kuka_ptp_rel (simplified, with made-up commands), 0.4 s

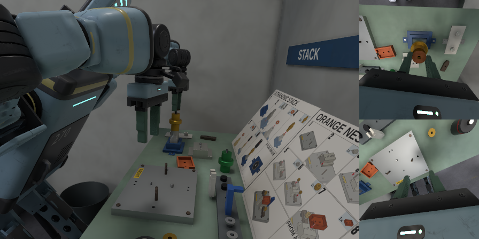R joints 153 49 -98 117 -63 95 86, 414 -215 217, 1 -1 -100, -31 -95 0, 50. L joints -11 135 52 111 122 -80 35, 456 247 188, -2 -1 -100, 27 96 -1, 34. Torso joints 369. Base. Camera 500 -738 393, -3 97 -25, 100 4 5

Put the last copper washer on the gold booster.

L: PTP_REL {A1 -0.47, A2 -0.03, A3 -0.35, A4 0.47, A5 -0.55, A6 0.79, A7 0.27}
L: GRIP(0.0)
